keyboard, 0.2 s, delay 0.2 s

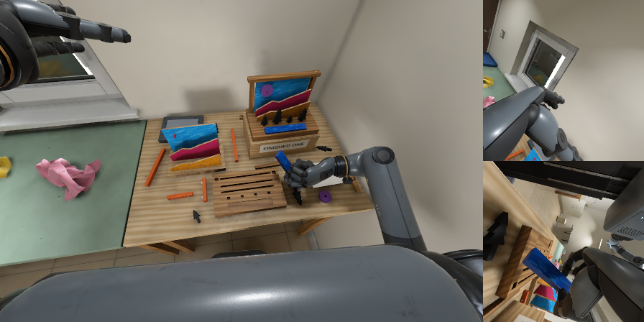R 157 512 297, -69 40 60, -68 -6 -73, 12, tips 17 27 107, 26 65 109, 6 45 64, -14 43 56. L -225 117 311, 44 38 81, 88 -3 -47, 96, tips 17 13 122, 29 -106 123, 6 -107 125, -18 -107 121. Base. Head -4 57. Camera 641, 0 84 54, 100 0 0

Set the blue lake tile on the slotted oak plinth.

R> a21 f5 s13 k1 q7 l4 x12
